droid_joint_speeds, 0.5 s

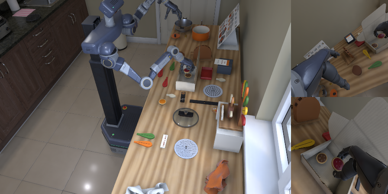R joints -4 55 -43 75 20 -83 28, 581 55 115, 0 0 -100, 94 34 0, 43, tips 15 16 125, 23 75 125, 6 74 125, -10 41 63, -21 40 57. L joints 81 97 -42 98 92 -101 20, 413 375 381, 0 0 -100, -100 0 0, 96, tips 15 12 123, 24 -105 124, 6 -106 125, -10 -40 66, -22 -39 60. Torso joints 559. Base. Camera 732 -1437 1279, -24 68 -69, 96 25 -8

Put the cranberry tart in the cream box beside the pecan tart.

[0.05, -0.19, -0.11, -0.10, -0.08, 0.28, 0.01, 0.59, 0.000, 0.000, 0.000, 0.000, 0.000, 0.000, 0.000, 0.000, 0.000, 0.000, 0.000, 0.000, 0.000, 0.000, 0.000, 0.00, 0.00, 0.00, 0.00, 0.00, 0.00, 0.00, 0.00, 0.000, 0.000, 0.000, 0.000, 0.000, 0.000, 0.000, 0.000, 0.000, 0.000, 0.000, 0.000, 0.000, 0.000, 0.000, -0.002, 0.000, 0.000, 0.000]
